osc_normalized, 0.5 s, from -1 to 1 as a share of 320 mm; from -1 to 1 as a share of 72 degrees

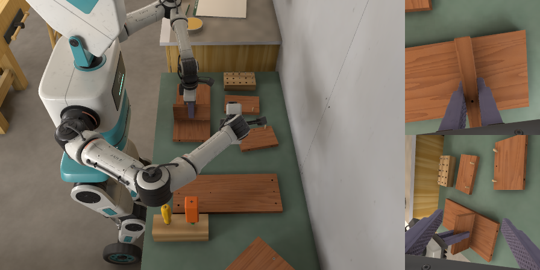R 525 -38 227, 1 72 -70, 0 -70 -72, 104. L 376 147 63, 0 0 -100, -3 -100 0, 18. Base. Camera 420 -864 1180, 0 62 -78, 100 -1 -1

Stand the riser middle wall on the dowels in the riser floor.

[0.000, 0.000, 0.000, 0.000, 0.000, 0.000, -0.63, 0.034, -0.074, -0.003, 0.005, -0.003, 0.011, 1.00, 0.000, 0.000, 0.000]
